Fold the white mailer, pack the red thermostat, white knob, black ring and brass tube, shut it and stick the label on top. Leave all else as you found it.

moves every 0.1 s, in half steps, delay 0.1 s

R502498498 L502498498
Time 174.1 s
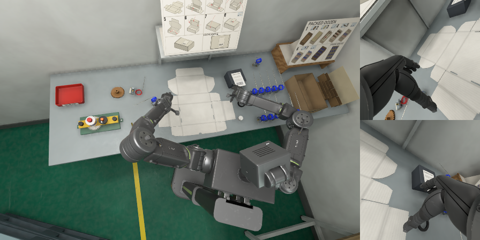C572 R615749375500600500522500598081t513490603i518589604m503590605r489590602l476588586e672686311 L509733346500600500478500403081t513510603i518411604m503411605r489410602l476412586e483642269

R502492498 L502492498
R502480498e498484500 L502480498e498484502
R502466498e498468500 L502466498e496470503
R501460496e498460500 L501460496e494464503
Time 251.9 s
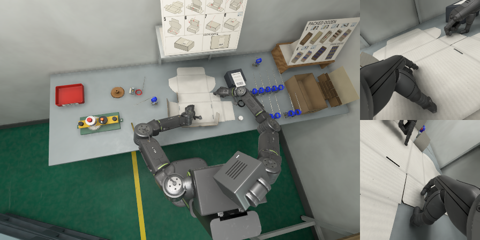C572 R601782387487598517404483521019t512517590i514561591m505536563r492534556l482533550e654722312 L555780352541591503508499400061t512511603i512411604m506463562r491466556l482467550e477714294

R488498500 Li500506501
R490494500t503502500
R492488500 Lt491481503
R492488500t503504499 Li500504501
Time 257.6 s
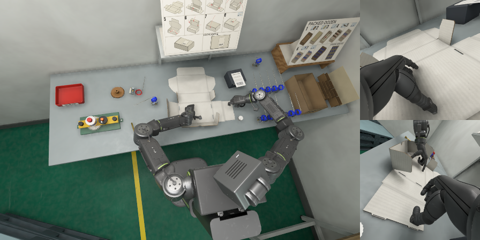C572 R624772361482598493402483507018t514518590i514561591m505536563r492534556l482533550e676713298 L555780352541591503508500400063t512513602i513411603m506463562r491466556l482467550e477714293

R510520498
hold
hold
hold
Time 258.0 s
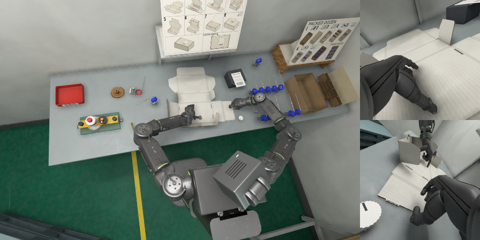C572 R626776360482598493402483507018t514518590i514561591m505536563r492534556l482533550e676714298 L555780352541591503508500400063t512513602i513411603m506463562r491466556l482467550e477714293

hold
Lt492485503
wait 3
Lt493485502
hold
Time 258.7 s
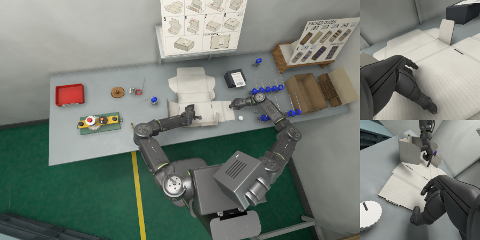C572 R626776360482598493402483507018t514518590i514561591m505536563r492534556l482533550e676714298 L555780352541591504508500400063t512513602i513411603m506463562r491466556l482467550e477714293

hold
Lt493485503
Lt494486503
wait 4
Lt494485503
hold
hold
Lt495486503
hold
hold
R500514500
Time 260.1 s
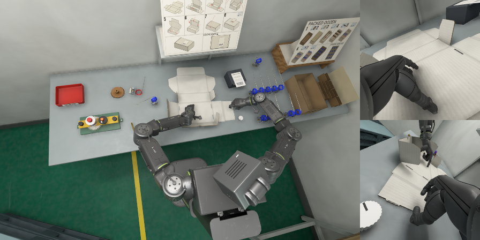C572 R626776360482598493402483507018t514518590i514561591m505536563r492534556l482533550e676714298 L555780352541591504508500400063t513513602i513411603m506463562r491466556l482467550e476714293

R500526500
R498536500
R496538501 Lt495486503
R498530500
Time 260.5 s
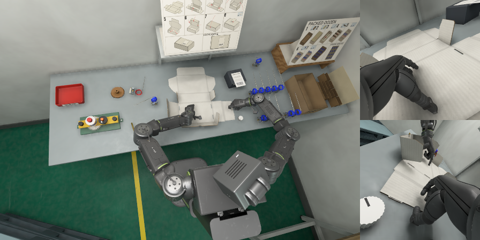C572 R626781360482598493402483507018t514518590i514561591m505536563r492534556l482533550e674716299 L555780352541591504508500400063t513513602i513411603m506463562r491466556l482467550e476714293

hold
Lt496486503
hold
hold
Rt500499502
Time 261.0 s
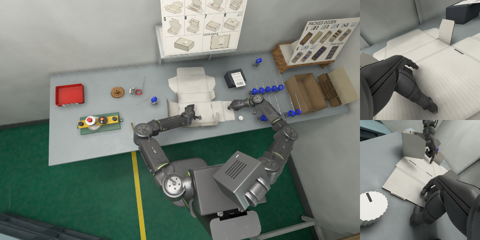C572 R626783360483598493402483507017t514519590i514561591m505536563r492534556l482533550e674717299 L555780352541591503508500400063t513513603i513411603m506463562r491466556l482467550e477714293

Rt500498502
hold
R492504500t500498502
R479504498
R473506497t500498502 Lt496486502
R475506497
R485504497 Lt497486503
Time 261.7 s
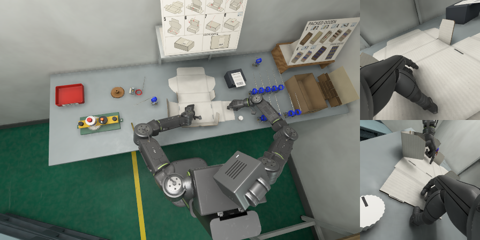C572 R624782360483598493402484507019t514517591i514561591m505536563r492534556l482533550e674717299 L555780352541591503508500400063t513513602i513411603m506463562r491466556l482467550e476714293

R487502498498498502500
R489496498t501502501
R492490500t502503500
R494488499e504488501 Lt498487503
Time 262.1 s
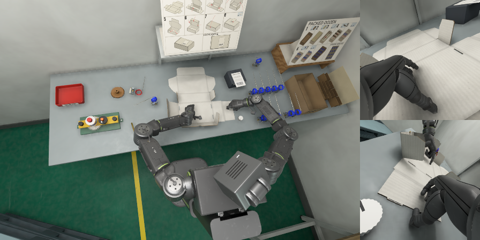C572 R624782360483598493402483507022t513514592i514561591m505536563r492534556l482533550e674717299 L555780352541591503508500400063t513512602i513411604m506463562r491466556l482467550e476714293

Rt502506498
hold
Rt502507497
Rt502508497
